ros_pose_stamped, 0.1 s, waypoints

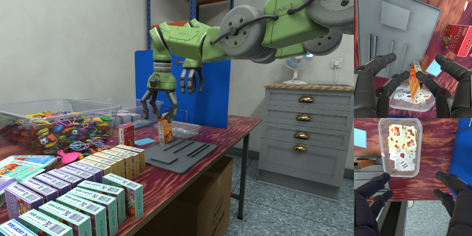R 551 -230 199, 0 1 -100, 1 -100 -1, 78, tips 18 -47 147, 18 47 147, -18 47 147, -18 -47 146. L 526 37 127, 7 -4 -100, 96 26 6, 67, tips 18 46 147, 18 -37 148, -18 -13 148, -18 13 148. Base. Camera 98 622 269, 52 -83 -20, -85 -53 1
right_pose: {position: {x: 0.5511, y: -0.2299, z: 0.1990}, orientation: {x: -1.000, y: -0.005, z: 0.000, w: 0.003}}
right_gripper: {position: 0.0777}
right_thumb: {thumb_x: 0.0181, thumb_y: -0.0471, thumb_z: 0.1467}
right_index: {index_x: 0.0184, index_y: 0.0466, index_z: 0.1465}
right_middle: {middle_x: -0.0184, middle_y: 0.0467, middle_z: 0.1466}
right_ring: {ring_x: -0.0184, ring_y: -0.0468, ring_z: 0.1464}
left_pose: {position: {x: 0.5264, y: 0.0371, z: 0.1268}, orientation: {x: 0.609, y: 0.792, z: 0.006, w: 0.041}}
left_gripper: {position: 0.0671}
left_thumb: {thumb_x: 0.0184, thumb_y: 0.0459, thumb_z: 0.1469}
left_index: {index_x: 0.0184, index_y: -0.0372, index_z: 0.1478}
left_middle: {middle_x: -0.0184, middle_y: -0.0132, middle_z: 0.1482}
left_ring: {ring_x: -0.0184, ring_y: 0.0133, ring_z: 0.1483}
base: {forward: 0.0000, left: 0.0000, turn_left: 0.000}

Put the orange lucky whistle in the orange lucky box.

right_pose: {position: {x: 0.5509, y: -0.2298, z: 0.1986}, orientation: {x: -1.000, y: -0.005, z: -0.003, w: 0.002}}
right_gripper: {position: 0.0781}
right_thumb: {thumb_x: 0.0181, thumb_y: -0.0472, thumb_z: 0.1467}
right_index: {index_x: 0.0184, index_y: 0.0469, index_z: 0.1465}
right_middle: {middle_x: -0.0184, middle_y: 0.0466, middle_z: 0.1466}
right_ring: {ring_x: -0.0184, ring_y: -0.0466, ring_z: 0.1464}
left_pose: {position: {x: 0.5141, y: 0.0165, z: 0.1573}, orientation: {x: 0.467, y: 0.877, z: 0.037, w: 0.108}}
left_gripper: {position: 0.0673}
left_thumb: {thumb_x: 0.0184, thumb_y: 0.0458, thumb_z: 0.1469}
left_index: {index_x: 0.0184, index_y: -0.0375, index_z: 0.1478}
left_middle: {middle_x: -0.0184, middle_y: -0.0095, middle_z: 0.1471}
left_ring: {ring_x: -0.0184, ring_y: 0.0094, ring_z: 0.1470}
base: {forward: -0.0002, left: 0.0001, turn_left: 0.000}
